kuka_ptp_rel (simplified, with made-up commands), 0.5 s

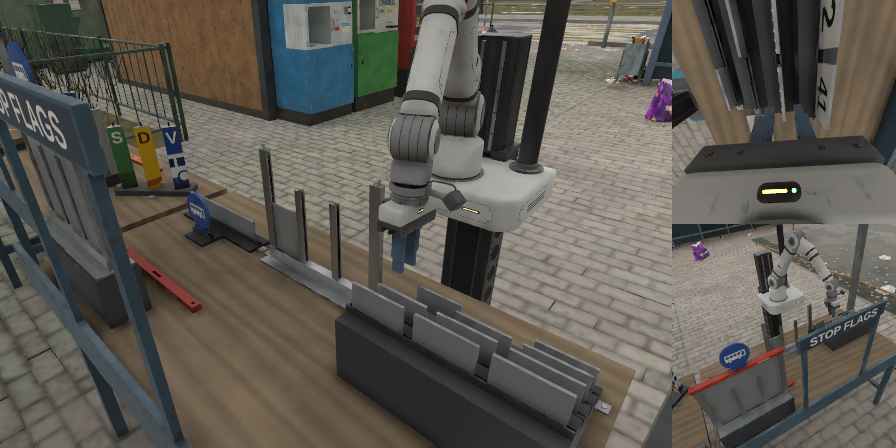R joints -19 29 108 0 38 110, 555 170 982, 7 2 -100, 100 -1 7, 28. Torso joints 553. Base. Camera 1111 521 1415, -64 -60 -48, -67 74 -3

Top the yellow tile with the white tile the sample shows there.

PTP_REL {A1 -0.44, A2 4.23, A3 -1.71, A4 -0.01, A5 0.27, A6 0.41}
